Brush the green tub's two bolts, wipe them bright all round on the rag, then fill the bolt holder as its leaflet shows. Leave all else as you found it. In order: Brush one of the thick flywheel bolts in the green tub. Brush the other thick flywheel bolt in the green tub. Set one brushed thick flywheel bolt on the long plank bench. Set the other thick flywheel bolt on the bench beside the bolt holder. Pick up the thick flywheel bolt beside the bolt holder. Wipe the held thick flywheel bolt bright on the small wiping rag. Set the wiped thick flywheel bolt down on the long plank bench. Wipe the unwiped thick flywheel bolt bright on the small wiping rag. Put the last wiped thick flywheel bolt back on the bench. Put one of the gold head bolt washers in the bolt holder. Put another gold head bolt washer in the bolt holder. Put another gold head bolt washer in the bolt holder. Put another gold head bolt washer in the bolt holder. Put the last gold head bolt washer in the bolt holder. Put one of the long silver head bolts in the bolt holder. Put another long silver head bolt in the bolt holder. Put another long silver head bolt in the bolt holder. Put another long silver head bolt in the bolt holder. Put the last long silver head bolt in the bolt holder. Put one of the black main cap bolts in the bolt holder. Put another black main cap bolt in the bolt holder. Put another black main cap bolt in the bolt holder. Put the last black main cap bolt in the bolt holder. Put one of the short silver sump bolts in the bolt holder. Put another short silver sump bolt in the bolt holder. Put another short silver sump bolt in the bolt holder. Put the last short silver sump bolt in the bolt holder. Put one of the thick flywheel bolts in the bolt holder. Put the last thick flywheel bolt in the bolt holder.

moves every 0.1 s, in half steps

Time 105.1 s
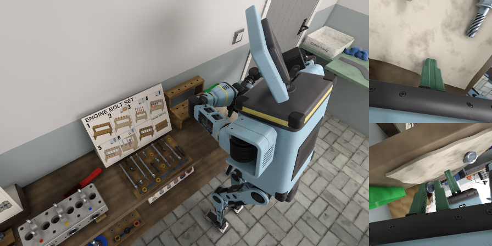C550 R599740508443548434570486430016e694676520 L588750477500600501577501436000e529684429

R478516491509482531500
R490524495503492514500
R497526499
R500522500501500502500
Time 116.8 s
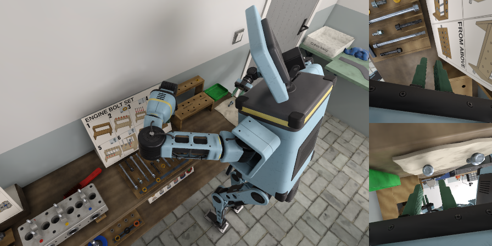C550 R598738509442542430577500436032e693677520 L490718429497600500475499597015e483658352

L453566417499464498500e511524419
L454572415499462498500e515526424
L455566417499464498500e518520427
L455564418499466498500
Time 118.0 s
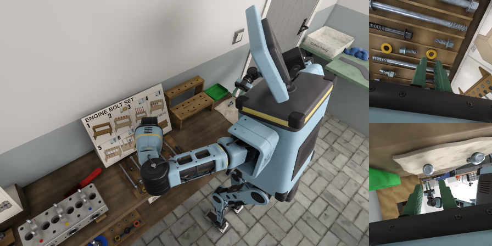C550 R598737509442542430577500436032e693677520 L473742399500600499435501576015e489666327

L492520496
L492528495
L494530496
L497522499503500501500
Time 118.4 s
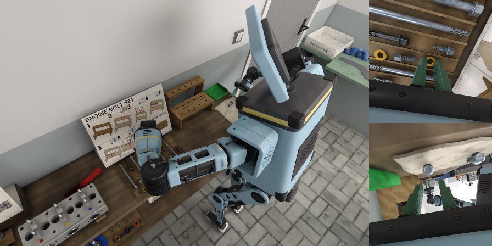C550 R598737509442542430577500436032e693677520 L472747398500600499436501576015e489667327

hold
L500502500500500500514
L500500500
hold
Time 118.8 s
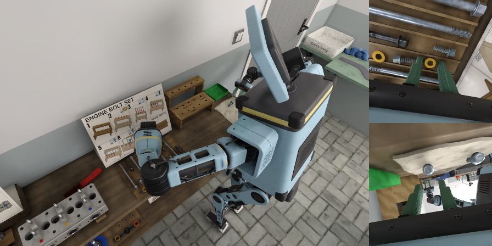C550 R598737509442542430577500436032e693677520 L472748398500600500436500576029e489668327

hold
L500502500
L500506500
L500508500
hold
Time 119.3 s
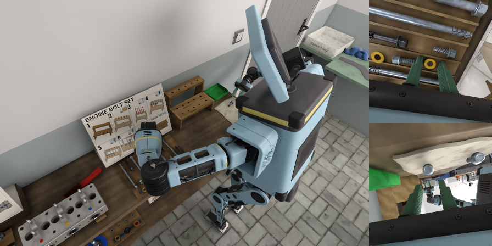C550 R598737509442542430577500436032e693677520 L472749398500600500435500576029e489668327

hold
L500502500500500500471
hold
hold
hold
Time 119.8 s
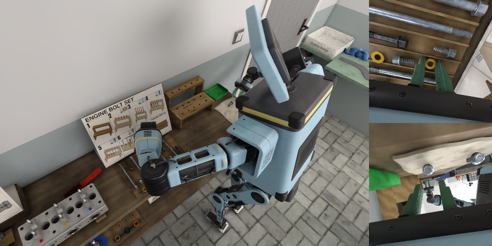C550 R598737509442542430577500436032e693677520 L472749398500600500435500576019e489668327

L500494500
L500476500
L504450511501506502500
L515426531501514502500e494476513
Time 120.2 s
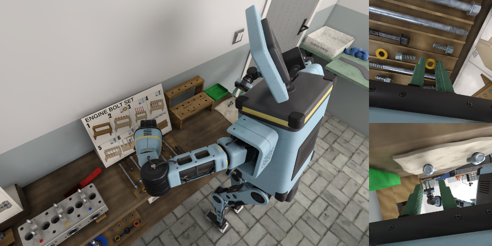C550 R598737509442542430577500436032e693677520 L472743399499600500437500578019e489667327

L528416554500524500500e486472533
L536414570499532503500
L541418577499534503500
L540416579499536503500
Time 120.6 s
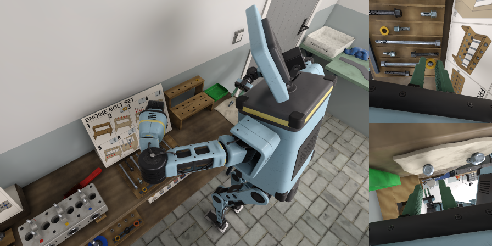C550 R598737509442542430577500436032e693677520 L480725413498600500455499589019e485661336

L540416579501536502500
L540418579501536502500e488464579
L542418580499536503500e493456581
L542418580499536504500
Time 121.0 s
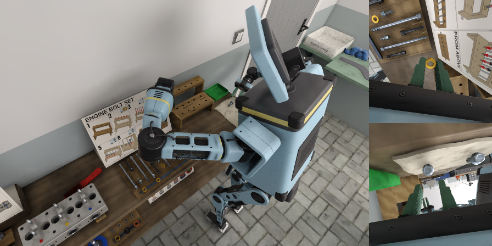C550 R598738509442542430577500436032e693677520 L488706431496600500481499598019e483654354

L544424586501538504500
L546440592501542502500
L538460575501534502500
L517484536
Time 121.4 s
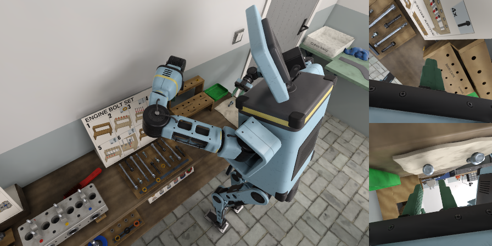C550 R598737509442542430577500436032e693677520 L498693449494600502510499600000e485647373

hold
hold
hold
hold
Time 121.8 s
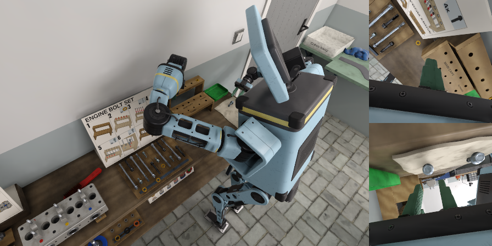C550 R598737509442542430577500436032e693677520 L498692450494600502511498599000e485647374

L504500494500490500540
L508506482499480498540
L516526469499464496536
L524552459501450496500
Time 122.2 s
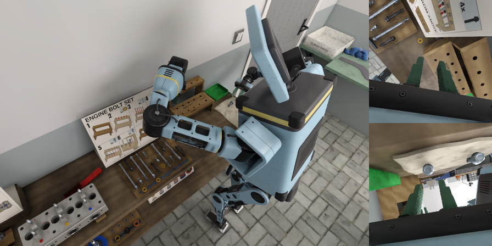C550 R598737509442542430577500436032e693677520 L500695446495600501495499600035e484648371

L523580458501450496500
L520600461499454496500
L519608465499454496500e495544474
L520608467501456496500
